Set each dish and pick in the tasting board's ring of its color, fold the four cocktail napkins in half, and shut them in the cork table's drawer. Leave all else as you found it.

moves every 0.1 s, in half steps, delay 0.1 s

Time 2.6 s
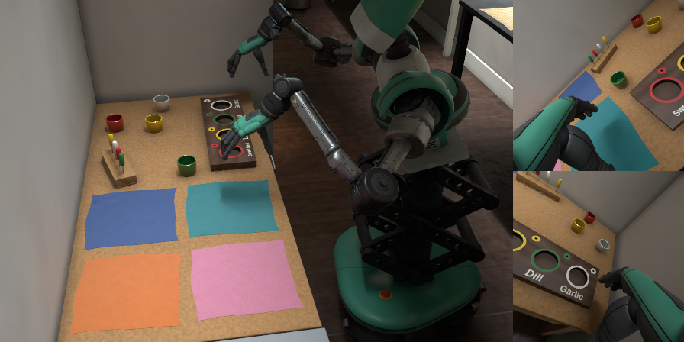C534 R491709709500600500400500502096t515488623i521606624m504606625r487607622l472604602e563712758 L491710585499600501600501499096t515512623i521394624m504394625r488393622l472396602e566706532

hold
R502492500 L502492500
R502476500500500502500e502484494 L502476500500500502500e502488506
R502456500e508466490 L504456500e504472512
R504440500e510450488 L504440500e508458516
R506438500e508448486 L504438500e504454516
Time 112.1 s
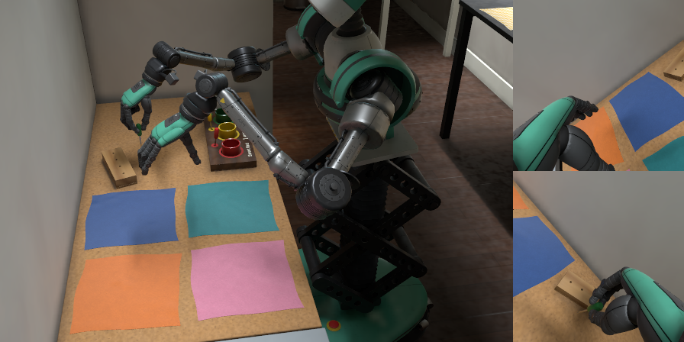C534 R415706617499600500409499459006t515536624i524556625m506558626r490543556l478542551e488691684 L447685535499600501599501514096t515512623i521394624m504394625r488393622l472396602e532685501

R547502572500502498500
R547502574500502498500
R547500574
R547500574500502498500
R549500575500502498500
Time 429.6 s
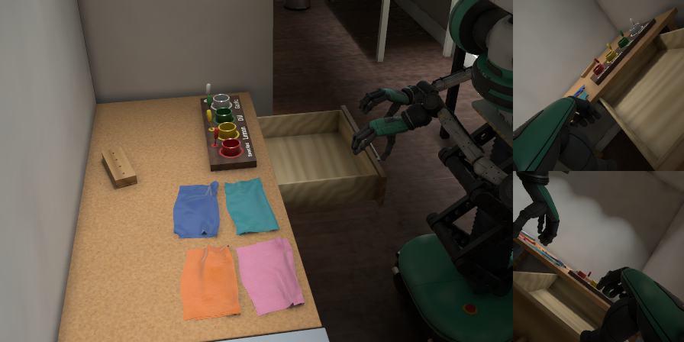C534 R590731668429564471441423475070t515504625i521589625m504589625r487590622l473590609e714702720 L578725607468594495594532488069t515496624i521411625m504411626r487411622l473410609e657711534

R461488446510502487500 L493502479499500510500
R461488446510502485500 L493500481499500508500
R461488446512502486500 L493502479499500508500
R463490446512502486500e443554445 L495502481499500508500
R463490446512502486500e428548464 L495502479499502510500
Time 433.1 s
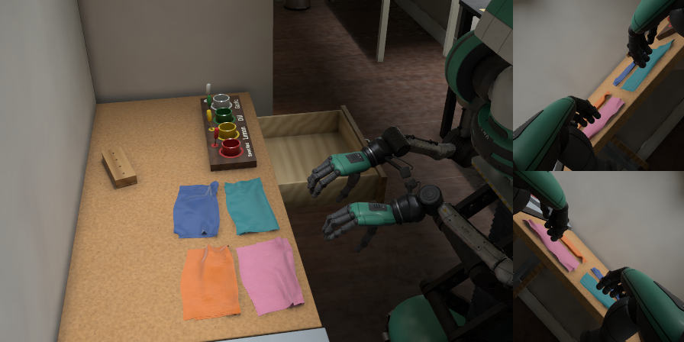C534 R541726554450586494420451465070t515504625i521589625m504589625r487590622l473590609e648729617 L546726511450586494586549486069t515496624i521411625m504411626r487411622l473410609e640706443

B522547499
B519540500
B516533499
B512525500
B508516499
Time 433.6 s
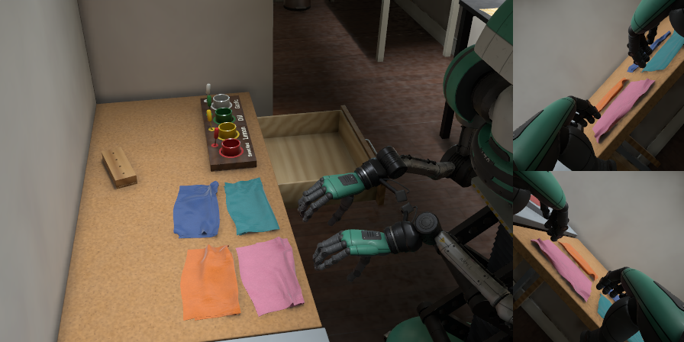C534 R534726532450586494420451465070t515504625i521589625m504589625r487590622l473590609e640729592 L539726489450586494586549486069t515496624i521411625m504411626r487411622l473410609e633706419

B504507500
hold
hold
hold
hold
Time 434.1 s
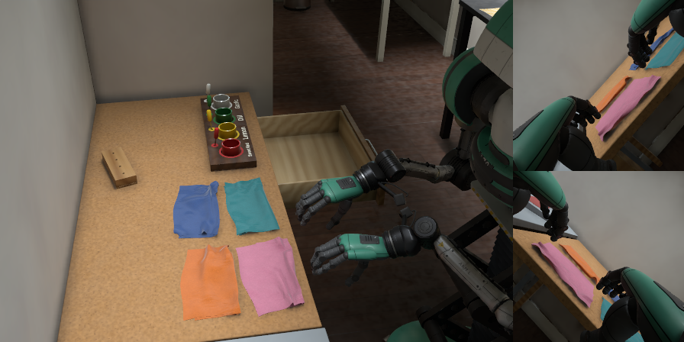C534 R533726529450586494420451466070t515504625i521589625m504589625r487590622l473590609e639729588 L538726487450586494586549486069t515496624i521411625m504411626r487411622l473410609e631706415

hold
hold
hold
R496502501 L496502499
R488508498 L488506498
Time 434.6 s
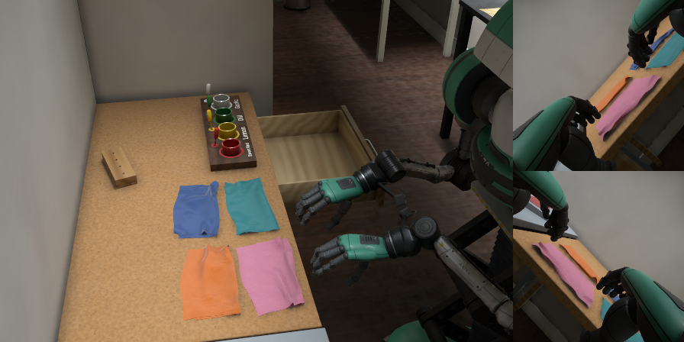C534 R533726529450586494420451466070t515504625i521589625m504589625r487590622l473590609e639729588 L538726487450586494586549486069t515496624i521411625m504411626r487411622l473410609e631706415

R476514497 L476514495
R466520498e471500508 L467520494
R460524497e464498509 L461522493
R460526497 L458524495
R464528497 L463528493
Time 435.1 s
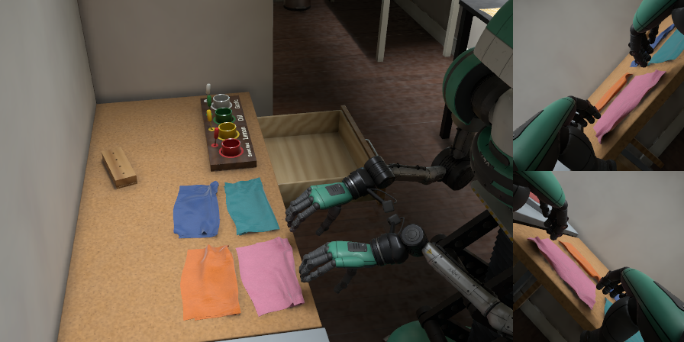C534 R526731528450587494420451466070t515504625i521589625m504589625r487590622l473590609e634729589 L531730485450586494586549486069t515496624i521411625m504411626r487411622l473410609e629707416

R470532498 L469532494
R478532497 L476530495
R486528498e489498509 L486526498
R494520499 L494520499
R498512500 L496512499
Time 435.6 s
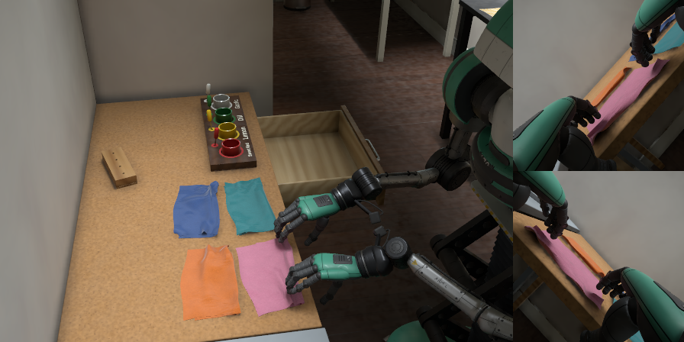C534 R520738528450586494420451466070t515504625i521589625m504589625r487590622l473590609e629729588 L524738484450586494586549486069t515496624i521411625m504411626r487411622l473410609e627709419

R500506500 L498506500
hold
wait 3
R500500500 L500500500
R500502500
R500504500 L500502500
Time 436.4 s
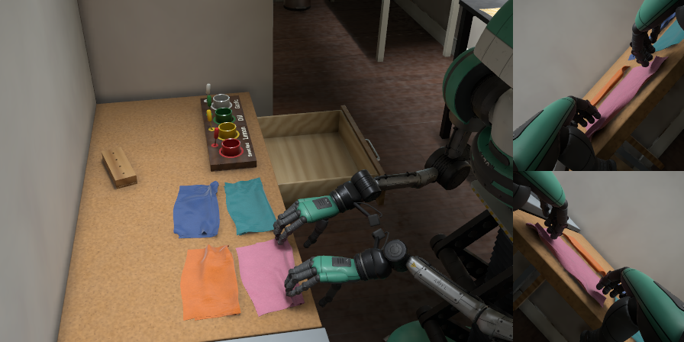C534 R519739528450586494420451466070t515504625i521589625m504589625r487590622l473590609e629729589 L524739484450586494586549486069t515496624i521411625m504411626r487411622l473410609e627709420

hold
R500502500 L500502500
R500504500
hold
R500504502 L500500500
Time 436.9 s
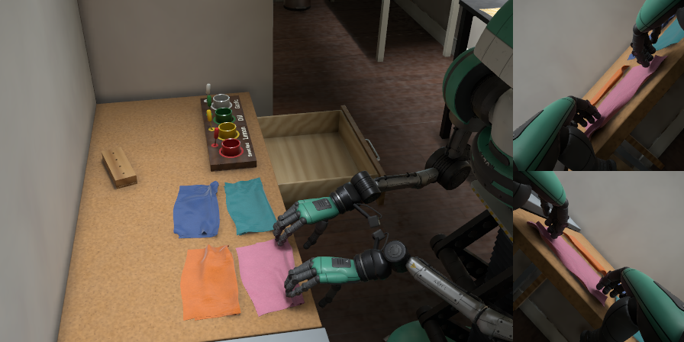C534 R519740528450586494420451466070t515504625i521589625m504589625r487590622l473590609e629729589 L524740484450586494586549486069t515496624i521411625m504411626r487411622l473410609e627710420

R500504502 L500502498
hold
R500504500
R500504500 L502500500
R502504500
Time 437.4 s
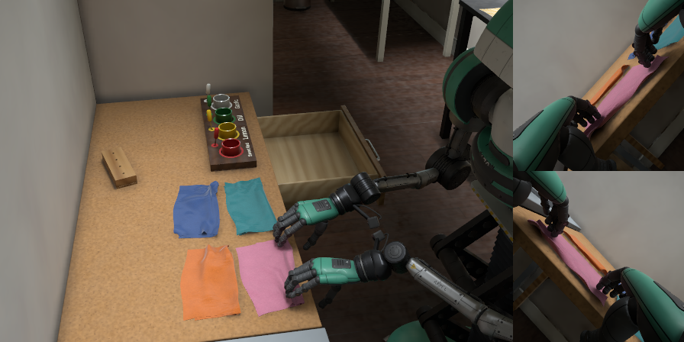C534 R519742528450586494420451466070t515504625i521589625m504589625r487590622l473590609e630729589 L524740484450586494586549486069t515496624i521411625m504411626r487411622l473410609e627710420

R506502501 L506502501
R512502502 L510502501
R514504502 L516502502
R516504502 L518500502
R518504504 L518502502
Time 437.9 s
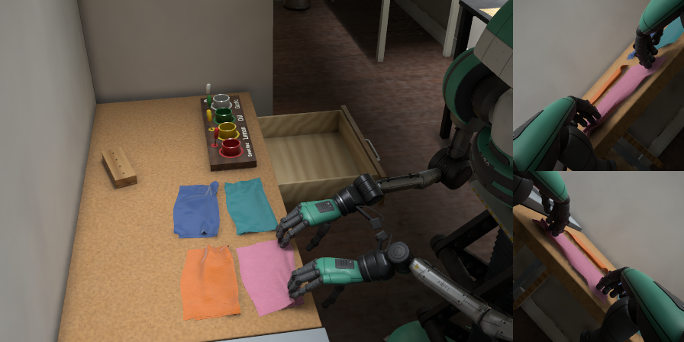C534 R521743528450586494420451466070t515504625i521589625m504589625r487590622l473590609e632729589 L526740485450586494586549486070t515496624i521411625m504411626r487411622l473410609e628710419

R516502504 L514502502
R512504502 L512502502
R508504501 L508500501
R506504501i500497500 L506502501
hold
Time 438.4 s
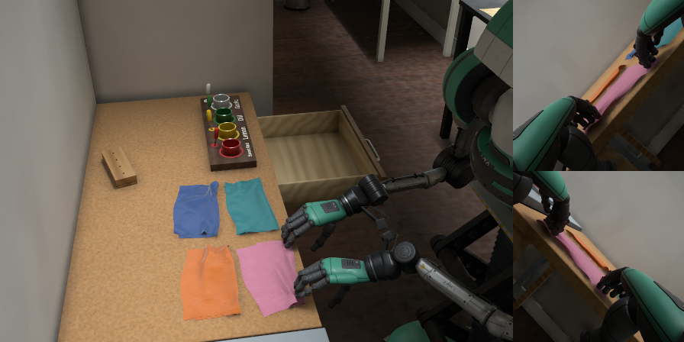C534 R524743529450586494420451466071t515504625i521592625m504590625r487590622l473590609e635729590 L529741485450586494586549486070t515496624i521411625m504411626r487411622l473410609e631710419

R502504500
Ri501495501
Rm500498500
Ri501494501
R500502500 L498498500
R500500500i500494500 L498494500500498500500
R500496500i500493500 L496490499
R500490500500498498500 L494484499
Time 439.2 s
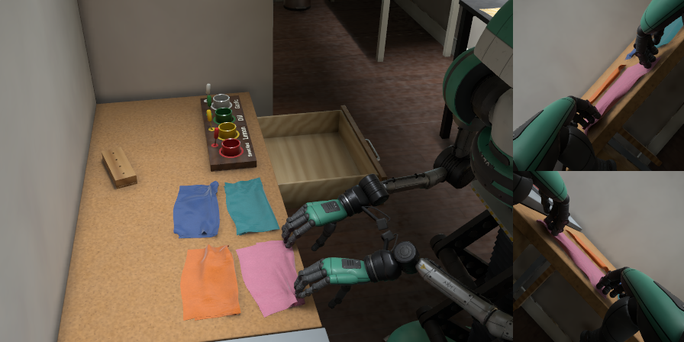C534 R524743529450586493420451466070t515504625i521590625m504589626r487590622l473590609e636729590 L529741485450586494586549486070t515496624i521411625m504411626r487411622l473410609e631710419

R496484497m500500499 L490486497
R493484495i500498500m500501500 L484490496
R489492494i500503500m500501500 L481500493
R491504495i500504500 L482508496
R492510497i500504500 L488516496
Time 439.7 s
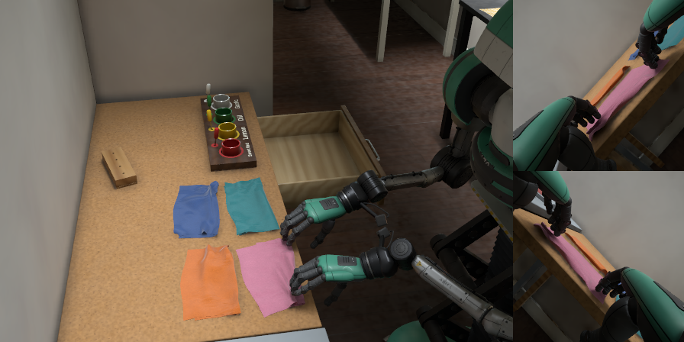C534 R523741528450587493420451465067t515505625i521585625m504589625r487590622l473590609e633729590 L526738484450586493586549487070t515496624i521411625m504411626r487411622l473410609e629710419

R496510497 L496516499
R498510500 L500512500
L500508500
R500504500
L500502500
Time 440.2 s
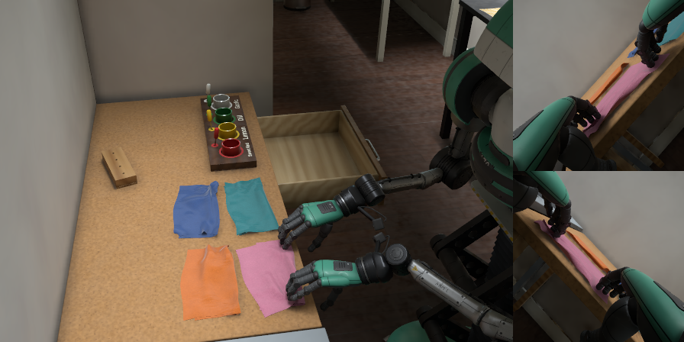C534 R522743528450586493420451465069t515505625i521589625m504589625r487590622l473590609e633729590 L525742484450586494586549486070t515496624i521411625m504411626r487411622l473410609e629710420

hold
R500502500502500498500
hold
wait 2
L500502500
Ri500499500
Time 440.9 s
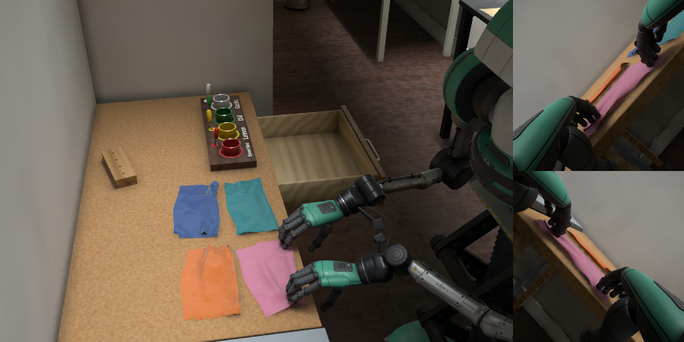C534 R522743528450587494420452465070t515505625i521590625m504589625r487590622l473590609e633729590 L525742484450586494586549486070t515496624i521411625m504411626r487411622l473410609e629711420

R500504500
L500502498
hold
L498504498
R498504500i501498501
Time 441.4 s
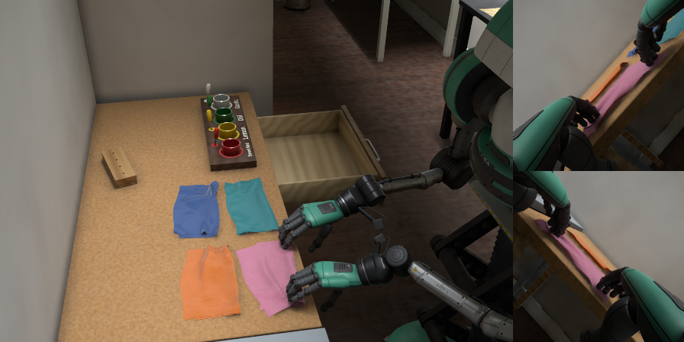C534 R522743528450587494420451465070t515505625i521590625m504590625r487590622l473590609e633729590 L525742483450586494586549486070t515496624i521411625m504411626r487411622l473410609e629711420

hold
L500502500
R500506500i500498500
hold
Lm500501499
Li500501500
Ri501497500
hold
Ri501496500 L500504500
R502506500 L502504500
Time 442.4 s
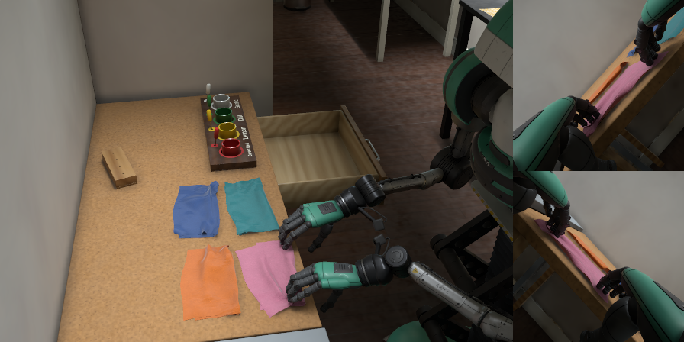C534 R522743528450586493420451465070t515505625i521590625m504590625r487590622l473590609e633729590 L525743483450586494586549486070t515496624i521410625m504411625r487411622l473410609e629711420

R504506501 L506502501
R508504501 L512502502i501502501m500501501
R512504502i500495501m500499500 L516504502i501503501
R514506502i500494501 L518504502
R514506502m500498500 L520504503i500505500
